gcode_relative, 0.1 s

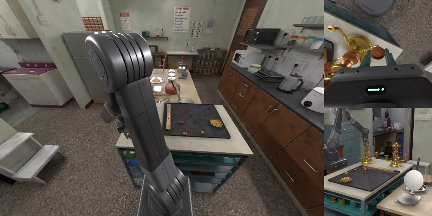R 343 241 112, 2 -4 -100, -51 86 -5, 38. Base. Camera -83 8 679, 79 6 -61, 7 -100 0

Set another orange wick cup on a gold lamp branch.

G91 G1 X0.1 Y-0.5 Z-1.6 A0.0 B0.0 C0.0 S0.3
